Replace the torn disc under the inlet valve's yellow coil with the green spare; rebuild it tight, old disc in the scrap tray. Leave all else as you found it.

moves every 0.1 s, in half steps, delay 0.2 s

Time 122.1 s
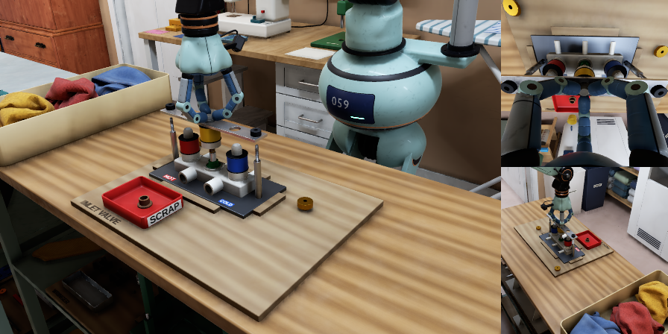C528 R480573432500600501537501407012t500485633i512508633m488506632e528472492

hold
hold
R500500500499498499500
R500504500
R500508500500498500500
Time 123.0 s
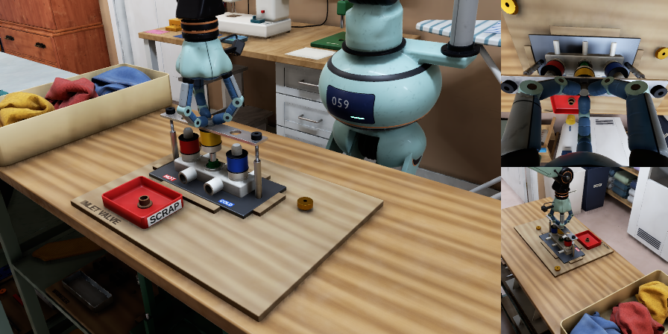C528 R480575431501600500538500408012t500485633i512508633m488506632e528473492

hold
Rm518491485
hold
hold
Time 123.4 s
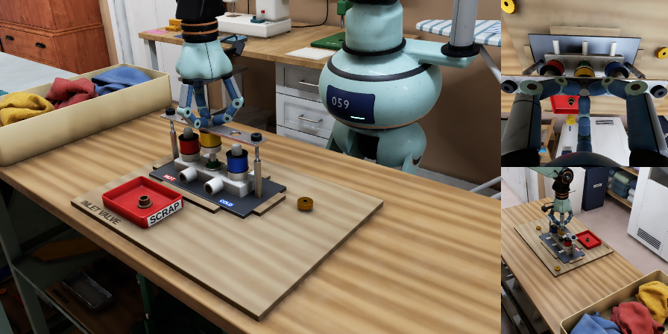C528 R480575431501600500538500408012t500485633i512508633m488506632e528473492

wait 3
R500500500
R500502500
R500506500
R501510501
R501510501
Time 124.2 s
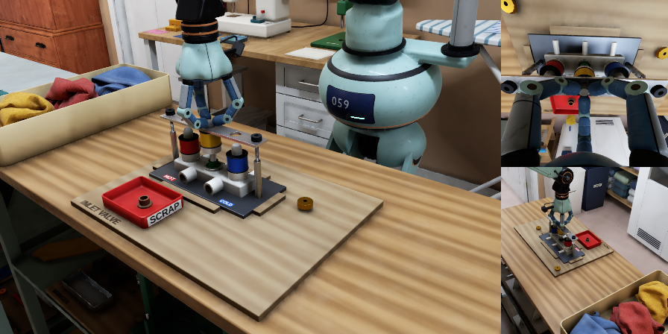C528 R480576431501600500538500408012t500485633i512508633m488506632e528473492

hold
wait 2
R500500500
R500504500
R500506500
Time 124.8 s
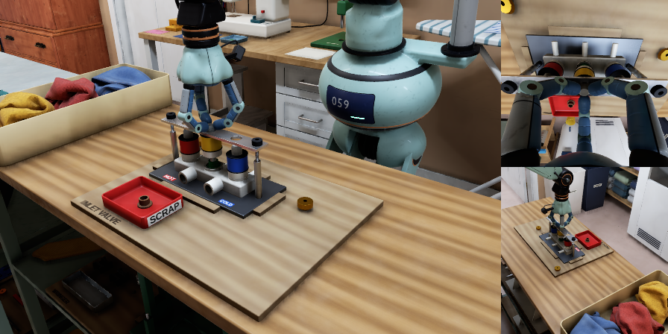C528 R480577432501600500538500408012t500485633i512508633m488506632e527474491

R500504500
R501504501
R501506501
R500506500
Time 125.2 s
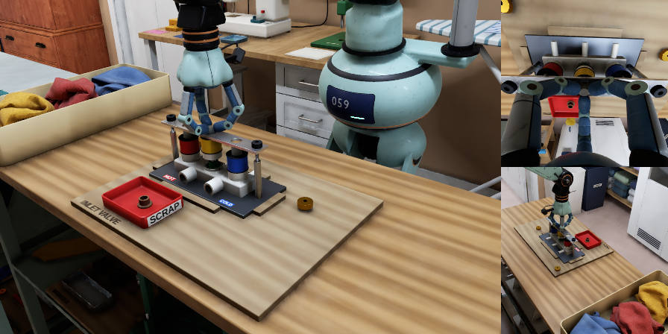C528 R480579432501600500538500408012t500485633i512508633m488506632e527474491

R500506500
R500506500
R500508500m518491486
R500510500
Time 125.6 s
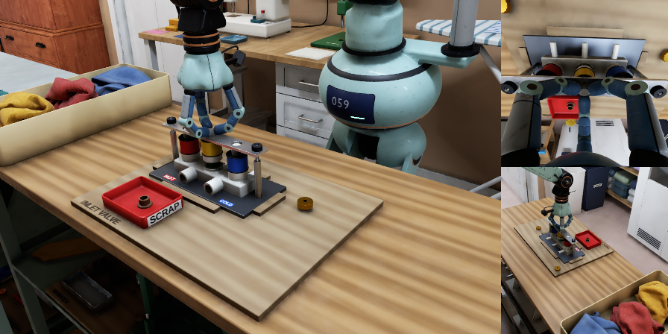C528 R480580432501600500538500408012t500485633i512508633m488506632e527475491

R500510500
R500510500
R500508500
hold
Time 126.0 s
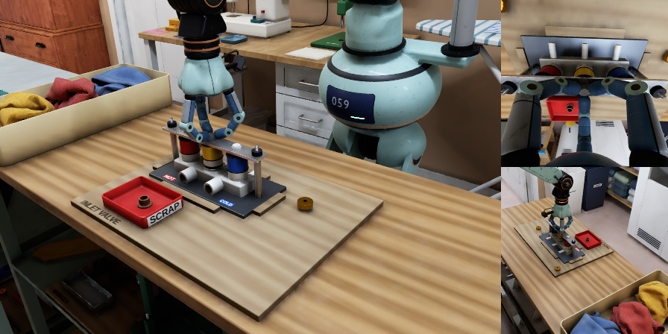C528 R480582431501600500538500408012t500485633i512508633m488506632e526476490

R500498500
hold
hold
hold
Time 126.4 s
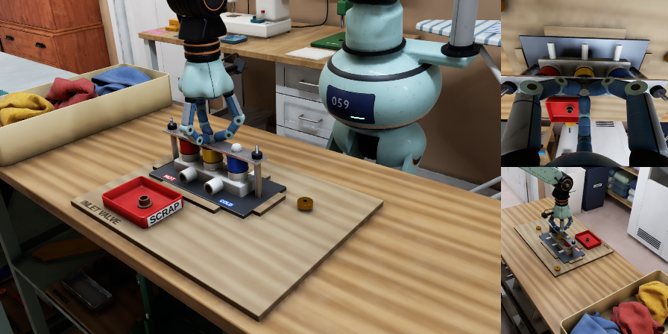C528 R480583432501600500538500408012t500485633i512508633m488506632e526476490

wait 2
R500500500500498500500t500512491i484490486m514493490
Rt500504497i494496496m505498497
Rt500499500i501500500m499500500
Rt500497500i503502500m497502500
Rt500494500i505503500m495503500
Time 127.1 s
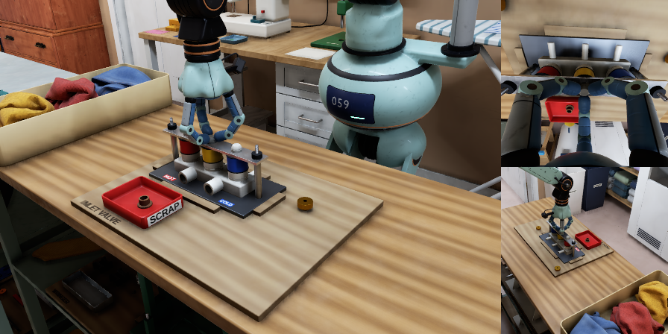C528 R480583431501600500539500408012t500485633i512508633m488506632e526476490

Rt500495500
hold
R500498500
R503484500499500501500t500501500m499501500
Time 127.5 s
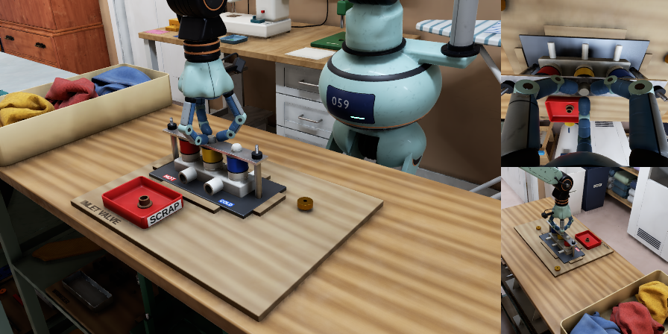C528 R480583431501600500539500408022t500480633i516510633m484509632e526476490

R510470495t500495500i505502500m495503500
R532468483499504501500i505503500m494504500
R555474466500506500500t500495500i505502500
R577480453500510500500
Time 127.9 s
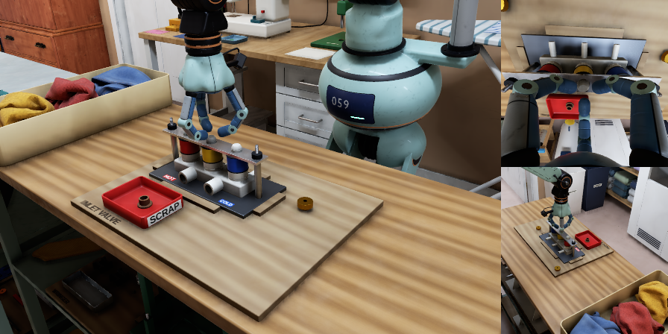C528 R482579431500600499538500408028t500477633i519511633m481511632e529473491

R589484446500512500500
R596492444500512500500
R595504445501512499500
R591526447501512499500
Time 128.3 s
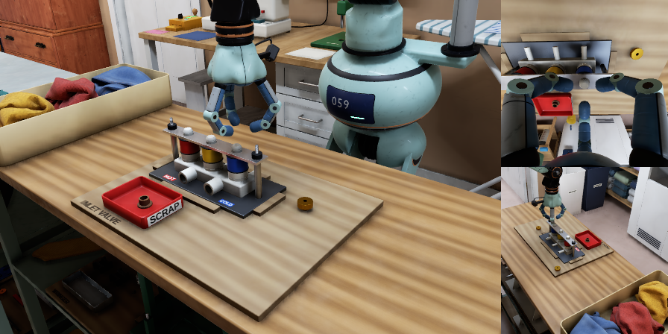C528 R499575421499600499531500405036t500474633i522513633m477513632e538471487

R580550450500512500500
R556574464499512499500
R536586478499512499500
R516574491499510499500
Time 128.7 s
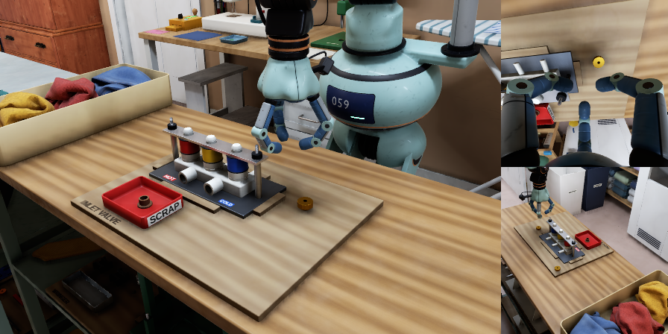C528 R516580411499600500524501403036t500474633i523513633m477513632e543474481

R507554495
R503526500
R501508501
hold
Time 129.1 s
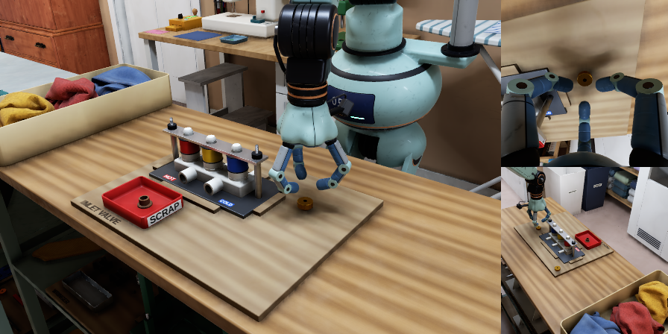C528 R521597408500600500517500401036t500474633i523513633m477513632e543483475

hold
R497518500
R496534499
R499538499
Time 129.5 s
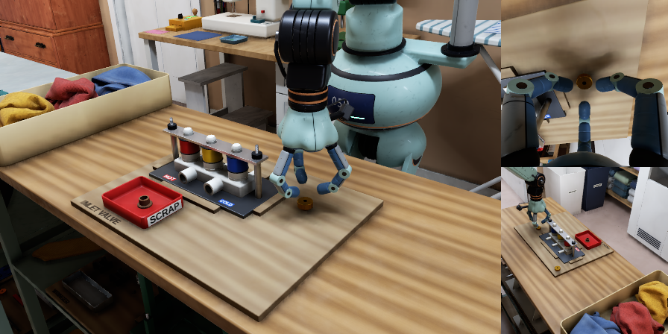C528 R521597408500600500517500401036t500474633i523513633m477513632e543484474

R500532500
R500518500
hold
hold
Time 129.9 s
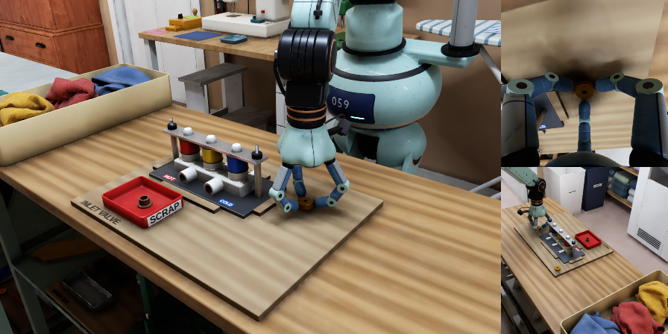C528 R521604408500600500517500401036t500474633i523513633m477513632e542488472

Rt500506500i495498500m504498500
hold
Rt500506500i495497500m504498500
Ri495497500m504498500
Rt500503500i495497499m504498500
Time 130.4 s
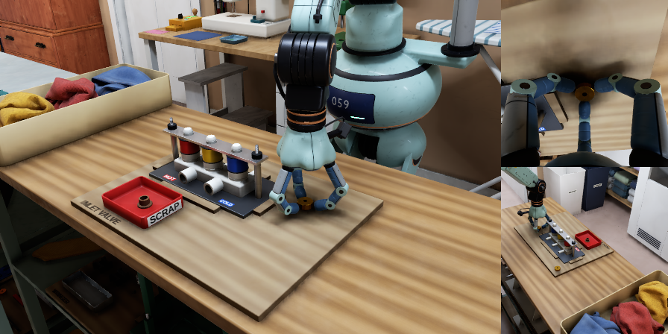C528 R521605408500600500517500401028t500479633i519511633m480512632e542488472

Rt500498500i500500499m504497500
Rt500499500i499499499m500499500
Rt500502498i495497497m504498498
Rt500506497i491495495m507496495
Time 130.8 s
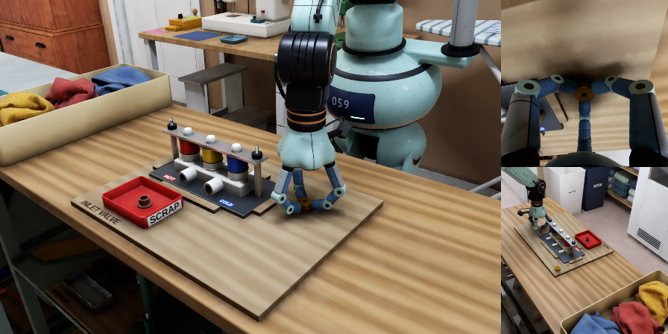C528 R521605408500600500517500401023t500480633i517510633m483510633e542488472

hold
Rt500506497i492495495
hold
hold
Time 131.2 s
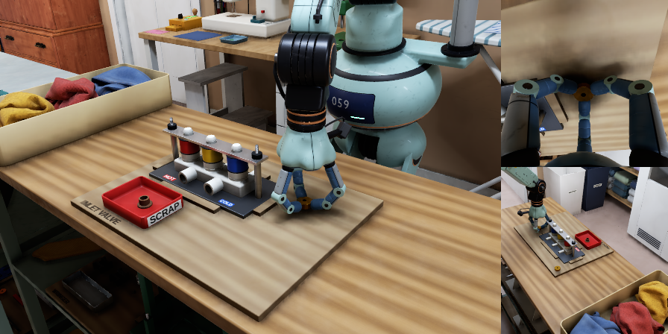C528 R521605408500600500517500401020t500481632i515509632m484509632e542488472

R500486500501498501500i493495496
R500470500501490501500
R499458501500468500500
R499450501500446500500
R496442502500424500500i492495495m507496496
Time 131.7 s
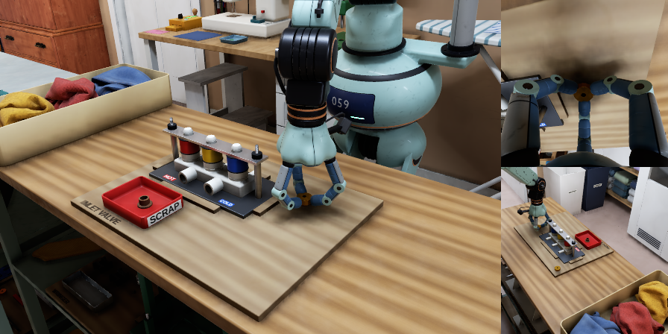C528 R520601408499600500523500403020t500481632i515509632m484509632e543485474

R492438503500408500500t500507496i491494494m508495495
R485436505500400500500i490494494m509495495
R481438507500400500500t500508496i490493493m510494494
R474442508500398500500
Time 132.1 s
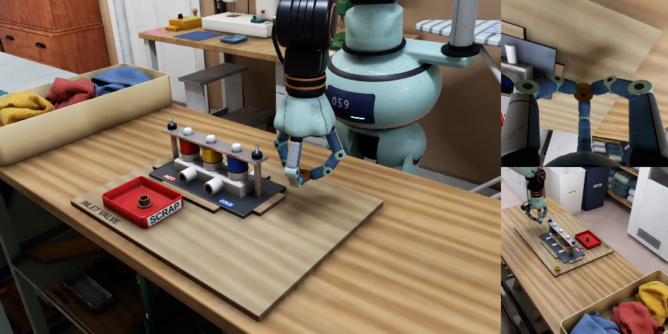C528 R519588408499600500574500433020t500481632i515509632m484509632e544477478

R467450513500400500500
R460462518501400499500
R453472519501400501500
R456484517501404501500
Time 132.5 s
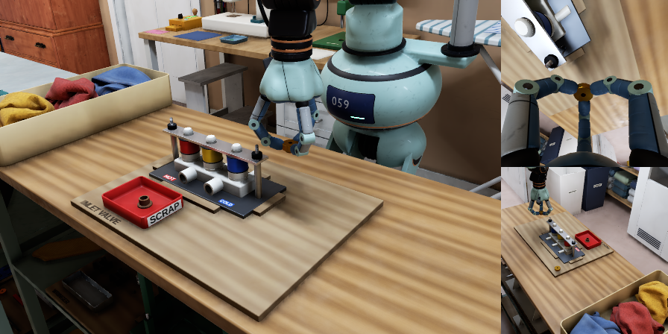C528 R513576411500600499600500501020t500481632i514509632m484509632e542473483

R461494516500410500500
R471502511500430500500
R479502508500456500500
R492502503500480500500
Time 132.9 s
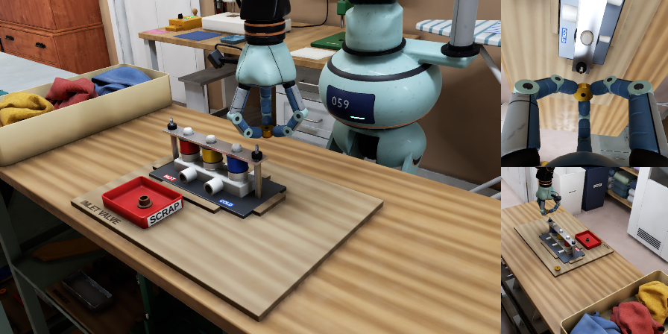C528 R504573414501600500576500564020t500481632i514509632m484509632e538473485

R497500500t500506496i492494494m508495495
Rt500505497i493495496m506496496
hold
R500500500
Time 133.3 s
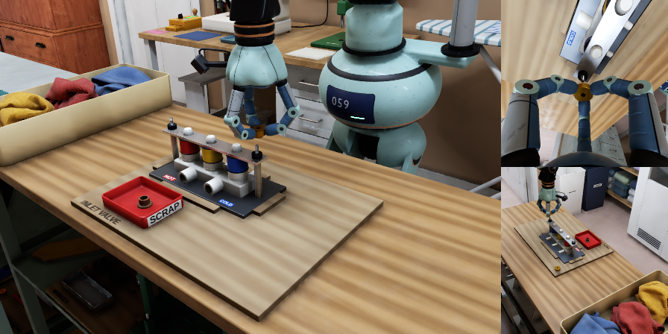C528 R502574415501600500567500574020t500481632i514509632m484509632e538473485

R500504500
R497508500
R496510499501498501500
R496510499
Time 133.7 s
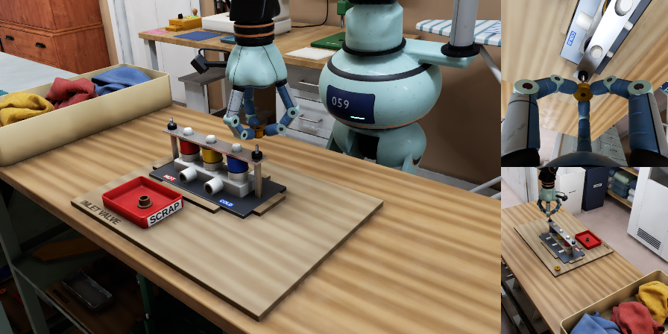C528 R502574415500600500567500574020t500480632i515509632m484509632e538473485

R499510499
R499512501
R501512501
R500512500
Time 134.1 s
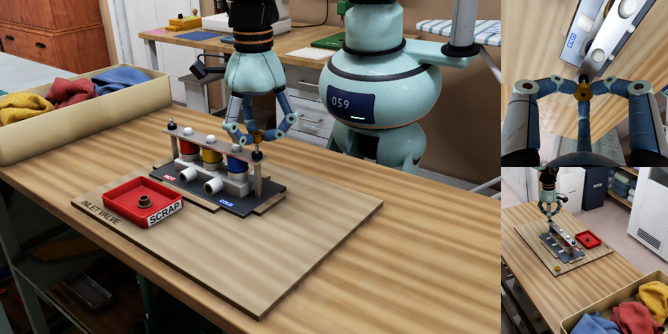C528 R501577415500600500566500575020t500480632i515509632m484509632e537475484

R500512500
R500510500
R500510500
hold
